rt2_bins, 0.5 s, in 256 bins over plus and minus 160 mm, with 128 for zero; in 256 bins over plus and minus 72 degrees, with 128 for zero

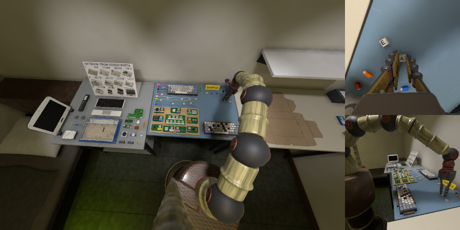R 802 71 25, 0 0 -100, -83 56 0, 15. Base. Camera 38 222 919, 39 21 -90, 46 -89 0

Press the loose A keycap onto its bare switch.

0 124 128 154 128 128 143 236 128 128 128
